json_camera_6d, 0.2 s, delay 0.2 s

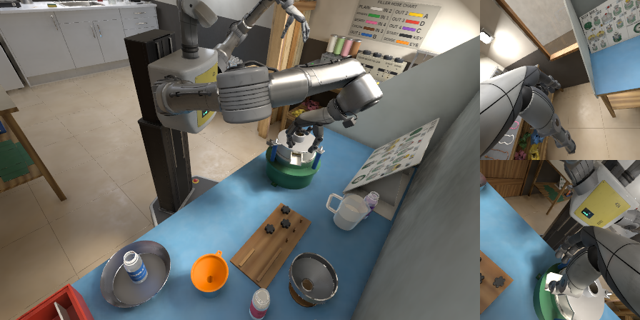R 203 -46 745, -6 75 65, -88 -35 32, 46, tips 14 20 134, 25 83 135, 6 81 135, -11 44 71. L 290 -662 1222, -7 76 65, -95 -25 19, 104, tips 9 10 133, 25 -112 135, 7 -113 135, -11 -113 131. Base. Camera 1464, 7 -76 -65
{"right": {"position": [0.203, -0.046, 0.745], "rotation": [-0.467, 0.556, -0.687, -0.882, -0.348, 0.319], "gripper": 0.046, "thumb": [0.014, 0.020, 0.134], "index": [0.025, 0.083, 0.135], "middle": [0.006, 0.081, 0.135], "ring": [-0.011, 0.044, 0.071]}, "left": {"position": [0.290, -0.662, 1.222], "rotation": [-0.301, 0.600, -0.741, -0.951, -0.247, 0.187], "gripper": 0.104, "thumb": [0.009, 0.010, 0.133], "index": [0.025, -0.112, 0.135], "middle": [0.007, -0.113, 0.135], "ring": [-0.011, -0.113, 0.131]}, "base": [0.000, 0.000, 0.000]}

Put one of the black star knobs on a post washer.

{"right": {"position": [0.182, 0.037, 0.711], "rotation": [-0.566, 0.502, -0.653, -0.822, -0.406, 0.400], "gripper": 0.041, "thumb": [0.014, 0.025, 0.134], "index": [0.025, 0.081, 0.135], "middle": [0.007, 0.078, 0.135], "ring": [-0.011, 0.043, 0.070]}, "left": {"position": [0.290, -0.662, 1.221], "rotation": [-0.301, 0.600, -0.741, -0.951, -0.246, 0.187], "gripper": 0.104, "thumb": [0.009, 0.010, 0.133], "index": [0.025, -0.112, 0.135], "middle": [0.007, -0.113, 0.135], "ring": [-0.011, -0.113, 0.131]}, "base": [0.000, 0.000, 0.000]}
